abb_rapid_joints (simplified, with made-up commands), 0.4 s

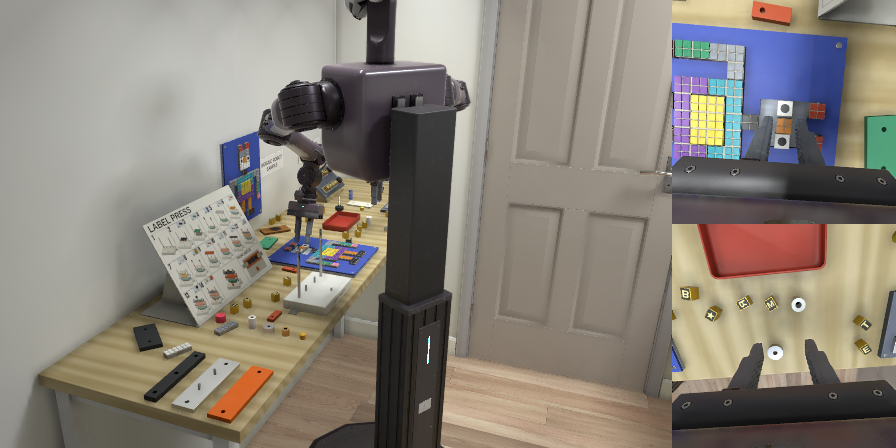R joints 74 62 -97 86 -68 -6 83, 473 -380 111, 0 0 -100, 51 -86 0, 47. L joints 72 -15 -116 45 -81 3 94, 431 -18 52, -15 27 -95, 87 50 0, 25. Torso joints 899. Base. Camera -1095 1026 766, 74 -58 -34, -61 -79 1
T_ROB_R: MoveAbsJ [74.4,61.7,-97.4,85.6,-68.1,-5.8,82.6], v10, fine, tool0;
T_ROB_R: g_MoveTo 47.1;
T_ROB_L: MoveAbsJ [71.9,-15.3,-116.0,45.4,-80.7,2.9,94.4], v10, fine, tool0;
T_ROB_L: g_MoveTo 25.5;
Set_torso [899.0];
Set_base [0.0,0.0,0.0];

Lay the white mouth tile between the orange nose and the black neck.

T_ROB_R: MoveAbsJ [74.4,61.8,-97.4,85.6,-68.0,-5.8,82.6], v10, fine, tool0;
T_ROB_L: MoveAbsJ [80.9,1.1,-117.6,79.4,-77.0,-1.9,98.8], v400, fine, tool0;
T_ROB_L: g_MoveTo 65.4;
Set_base [0.1,-0.1,0.0];
